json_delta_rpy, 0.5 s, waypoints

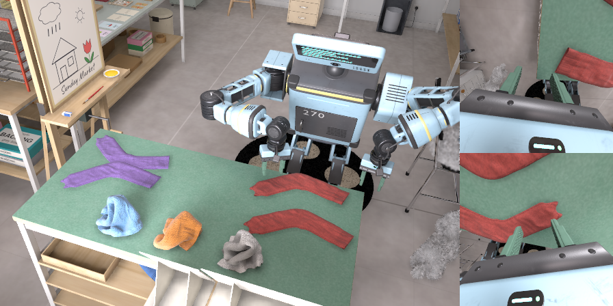R 449 -142 917, -1 0 -100, 47 -88 0, 58. L 378 232 907, 1 0 -100, -16 -99 0, 58. Base. Camera 1715 71 2019, -75 -23 -63, -32 95 4

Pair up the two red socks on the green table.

{"right": {"position": {"x": -7.3, "y": -23.9, "z": -64.3}, "rotation": {"roll": -0.3, "pitch": 0.1, "yaw": 9.6}, "grip": 0.44}, "left": {"position": {"x": 3.1, "y": -72.2, "z": -46.7}, "rotation": {"roll": -0.1, "pitch": -0.3, "yaw": -3.5}, "grip": 0.44}, "base": {"forward": -0.1, "left": -0.1, "turn_left": 0.0}}
